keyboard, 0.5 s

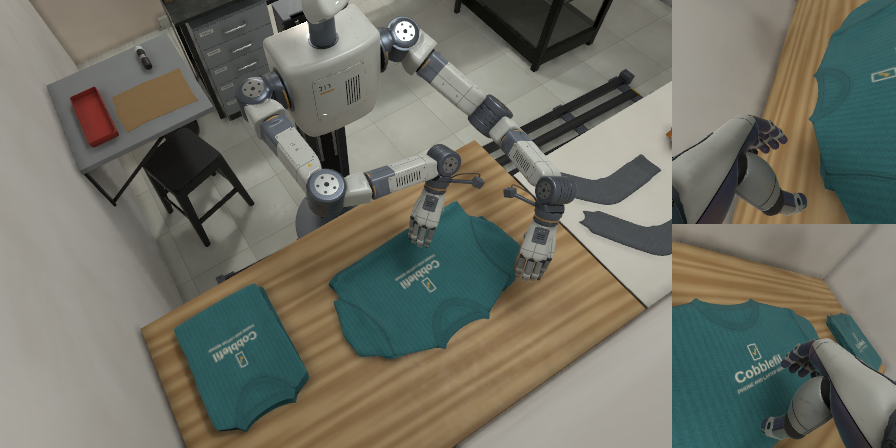R 166 1190 636, 0 100 -1, -40 -1 -92, 71, tips 15 4 125, 21 90 125, 4 90 126, -12 90 121, -27 92 108. L 410 1189 532, 6 100 -4, 39 2 92, 70, tips 15 -4 124, 21 -89 126, 4 -90 126, -13 -90 121, -27 -89 109. Base. Camera 1322, -7 87 49, 100 9 0

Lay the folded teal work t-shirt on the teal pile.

B -3 102 -9.5
